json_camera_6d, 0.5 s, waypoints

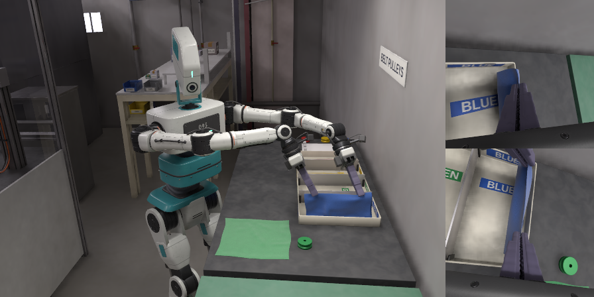R 347 167 1551, 48 88 6, -16 15 -98, 2. L 517 168 1529, 27 91 -31, -15 -27 -95, 2. Base. Camera 844, -5 -93 -36
{"right": {"position": [0.347, 0.167, 1.551], "rotation": [0.864, -0.456, -0.212, -0.159, 0.152, -0.975], "gripper": 0.002}, "left": {"position": [0.517, 0.168, 1.529], "rotation": [0.949, -0.308, -0.065, -0.154, -0.274, -0.949], "gripper": 0.002}, "base": [0.000, 0.000, 0.000]}

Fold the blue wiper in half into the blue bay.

{"right": {"position": [0.354, 0.185, 1.594], "rotation": [0.855, -0.463, -0.233, -0.155, 0.200, -0.968], "gripper": 0.005}, "left": {"position": [0.523, 0.187, 1.570], "rotation": [0.943, -0.313, -0.113, -0.158, -0.122, -0.980], "gripper": 0.005}, "base": [0.000, 0.000, 0.000]}
